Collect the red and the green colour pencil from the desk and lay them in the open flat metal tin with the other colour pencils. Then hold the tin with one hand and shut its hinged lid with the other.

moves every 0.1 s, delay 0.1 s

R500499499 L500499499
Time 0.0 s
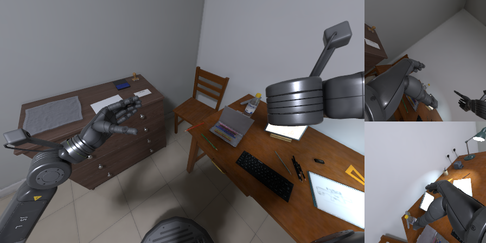C547 R586545323532536587594500465096t515488623i521606624m504606625r487607622l472604602e609498261 L468561310597485516518510402096t515512623i521394624m504394625r487393622l472396602e393615222

Rm500498500
Ri498500500m500481499r500489501l500498501
Ri496500500m500456485r500458494l502476507
Ri495500500m502445462r502436467l506446496
Rm502458456r503449447l507439468
Ri498500500m502482468r502476456l504462454
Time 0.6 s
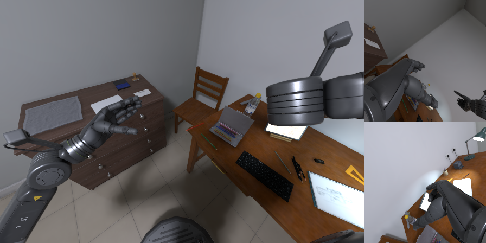C547 R586545323532536587594500465076t515488623i517605624m505553600r488551603l476564606e609498261 L468561310597485516518510402096t515512623i521394624m504394625r487393622l472396602e393615222

Rl502488463
Rm500499494l500500483
Ri500499500m500500496r500501495l501500494
R499501500t500506501i500494501
R497503501t500511501i500489501m500500498e493494502
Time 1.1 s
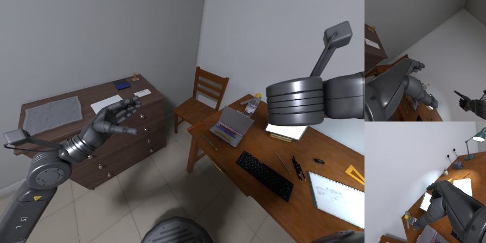C547 R586545323532536587594500465071t515488623i516604624m506544575r490540568l479539560e609498261 L468561310597485516518510402096t515512623i521394624m504394625r487393622l472396602e393615222

R497503501t500512501i499485498e491493502
R498501500t500511499i499486492 L499499500
Rt500511494i500487485
Rt500513485i501489485
Rt501511484i502490491
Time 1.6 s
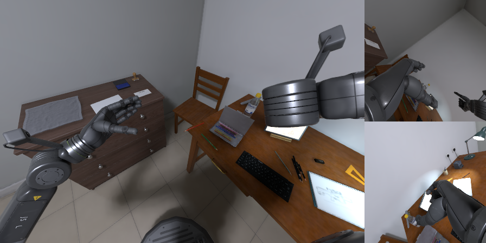C547 R586546324532536587594500465040t515507621i515581614m506544574r490540566l479539559e607496262 L468561310597485516518510402096t515512623i521394624m504394625r487393622l472396602e393615222

Rt501508488i502490497
Rt501510495i501490500
Rt501510498i501495500
R499498499t501512499i500495499
Rt500507500i500498500
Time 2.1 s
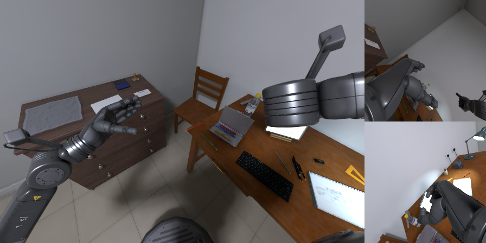C547 R586546324532536587594500465017t517523607i517568608m506544574r490540566l479539559e607497262 L468561310597485516518510402096t515512623i521394624m504394625r487393622l472396602e393615222

Rt500500499i501493497m500500499r500500499l500500499
Rt499496500i500498500m500500501r500499500l500501500
R500499499t501500500m500500501r500499500l500500501
Rt501503500i500501501m500500501r500500501l500500501
R500500499t501504500r500501500
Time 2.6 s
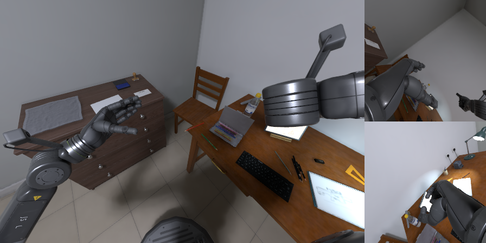C547 R586546324532536587594500465012t517527607i518564608m506543574r490540566l479539560e606496262 L468561310597485516518510402096t515512623i521394624m504394625r487393622l472396602e393615222

R500502499499500502500t500507497i501492497m500500498r500501498l500500499
R501506500498500505500t500501500i500499500m500501500r500500499l501500500e503502498
R502511500498500508500m500500501e504503496
R502516500497501510500m500500501r500500501e507505496
R501521499496501513500e509508496
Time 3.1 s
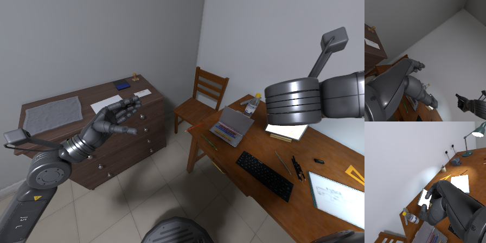C547 R586550324530541586593506465008t518530606i518563607m506544574r490540566l479539560e608497261 L468561310597485516518510402096t515512623i521394624m504394625r487393622l472396602e393615222

R500525500495501517500e512509495
R499529499495501520500i500501500e513510493
R495532498494502523500e515513493 L500500499
R491536497494502527500e516516492
R485536497494503530500e517517492
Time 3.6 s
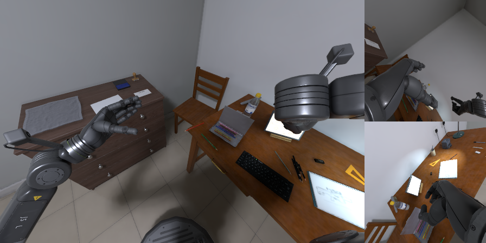C547 R585564323516556581586533461009t518530606i518564608m506543574r490540566l479539560e613502259 L468561310597485516518510402096t515512623i521394624m504394625r487393622l472396602e393615222

R480536496495503533500e518519491
R474534496495504536500e518522492
R467531497495505540500e519525492
R461525499496506542500e518527493
R455519501496508544500e518530495
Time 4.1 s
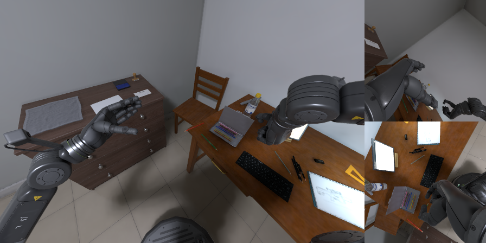C547 R571582322485563576550572451009t518530606i518564608m506543574r490540566l479539560e622512255 L468561310597485516518510402096t515512623i521394624m504394625r487393622l472396602e393615222

R451511503496509547500e516532496
R449501506496511549500e516534497
R449491510497513550500e515535498
R452482513496514551500e512538501
R455473518494516553500e511541504
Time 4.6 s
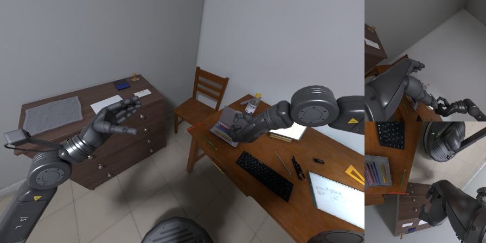C547 R548584324458545579482581444009t518530606i518564608m506543574r490540566l479539560e629527254 L468561310597485516518510402096t515512623i521394624m504394625r487393622l472396602e393615222

R461464522492518555500e507540507
R468458525489519556500e505542510
R476454529485521558500
R485454532480521560500
R495459534474521560500
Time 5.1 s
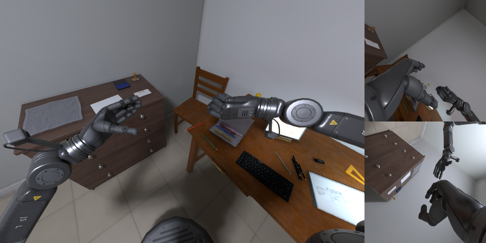C547 R530564338459515590410507458009t518530606i518564608m506543574r490540566l479539560e633547257 L468561310597485516518510402096t515512623i521394624m504394625r487393622l472396602e393615222

R504468535469520559500
R510481535465519557500
R515498536460519557500e485549517
R517518534457519555500
R517536530455519551500
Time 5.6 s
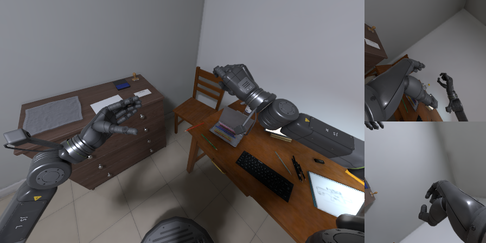C547 R535556356468536588447417515009t518530606i518564608m506543574r490540566l479539560e628569266 L468561310597485516518510402096t515512623i521394624m504394625r487393622l472396602e393615222

R513548523457519544500e482536512
R509557517459519538500e482529512
R505561509462520532500e482525511
R502561502465520526500e483521510
R501560496468521521500e483518510
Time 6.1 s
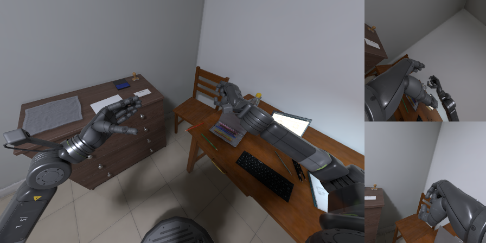C547 R539583364458566563519439577009t518530606i518564608m506543574r490540566l479539560e619587272 L468561310597485516518510402096t515512623i521394624m504394625r487393622l472396602e393615221

R500557492472521516500e484515511
R501551489476520512500e486512510
R502547486478520509500e487510510
R503540485482519506500e488508509
R503534484485517503500e489507508
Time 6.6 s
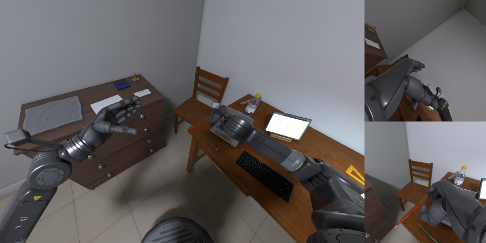C547 R540610359459579545557484580009t518530606i518564608m506543574r490540566l479539560e612594276 L468561310597485516518509402096t515512623i521394624m504394625r487393622l472396602e393615221

R504529484488516501500e490506507
R505524485490515500500e491504507
R505520487492513499500e493503506
R504516489494511499500e494502505
R503512491496508499500e495502504
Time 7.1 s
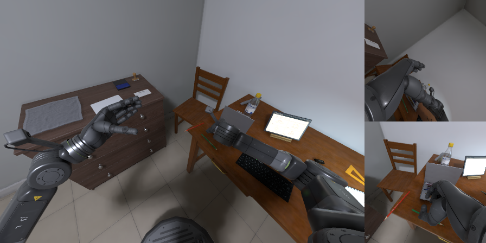C547 R543624352468586539576498564009t518530606i518564608m506543574r490540566l479539560e607597280 L468561310597485516518510402096t515512623i521394624m504394625r487393622l472396602e393615221

R503507493497506499500e497501503
R503504494498504499500e498501502
R502501497499503499500e498500502
R500500498
hold
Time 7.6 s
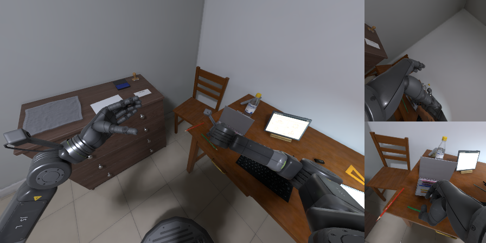C547 R544628349473588539582500558009t518530606i518564608m506543574r490540566l479539560e606597281 L468561310597485516518510402096t515512623i521394624m504394625r487393622l472396602e393615221

hold
R500509499
R500520498
R500531497
R499533498500499501500
R499530498
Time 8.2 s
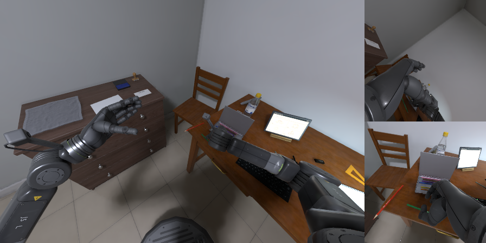C547 R544635349473588538582500557009t518530606i518564608m506543574r490540566l479539560e605600279 L468561310597485516518510402096t515512623i521394624m504394625r487393622l472396602e393615221

R500523498
R500512498
R500504499
hold
hold
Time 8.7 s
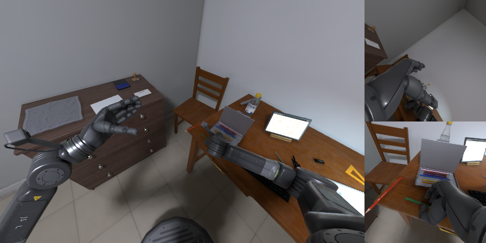C547 R544645348472588538581500558009t518530606i518564608m506543574r490540566l479539560e605603276 L468561310597485516518510402096t515512623i521394624m504394625r487393622l472396602e393615221

R501504500500501500500e500499502
R501509500
R501511500
R500509500
R500508500
R500507499
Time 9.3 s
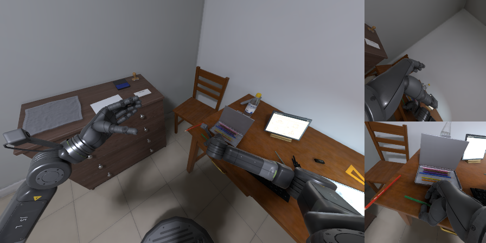C547 R544649348473588538582501558009t518530606i518564608m506543574r490540566l479539560e605603276 L468561310597485516518510402096t515512623i521394624m504394625r487393622l472396602e393615221

R500504499
R500504499500500499500
Rt499500501i499500501
hold
hold
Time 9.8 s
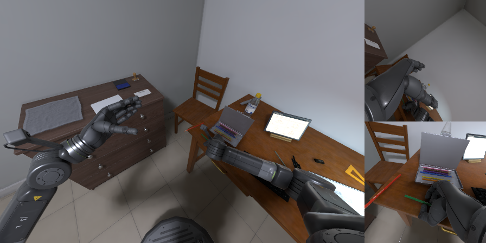C547 R544650349473588539582499558009t518530606i518564607m506543574r490540566l479539560e604604276 L468561310597485516518510402096t515512623i521394624m504394625r487393622l472396602e393615222

R500502499
R500501499t499502501i500498501
Rt499505500i500495500
hold
Ri501495500
Ri501495500
Ri501495500
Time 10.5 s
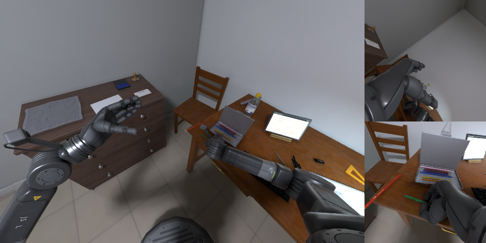C547 R544650349473588539582500558002t518534606i518560608m506543574r490540566l479539560e604604276 L468561310597485516518510402096t515512623i521394624m504394625r487393622l472396602e393615222

Rt500502500i500495500
Rt500502501i500495500
Rt500503501i500496500
Rt499503501
Rt499500499i500499499
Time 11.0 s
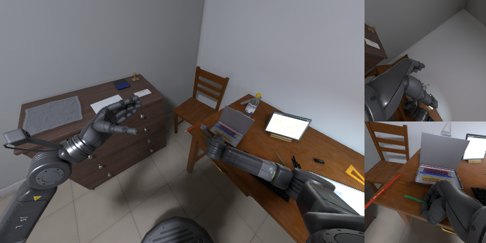C547 R544650349473588539582500558000t518536606i519553608m506543574r490540566l479539560e604604276 L468561310597485516518510402096t515512623i521394624m504394625r487393622l472396602e393615222

Rt500502498i501496497m500500498r500500497l500500498
R500501499m500500497l500500497
R500496498t500503498m500500497r500500497
R500491498m500500497r500500497l501500497
R500485499t500503499i500497499m500500497r500500497
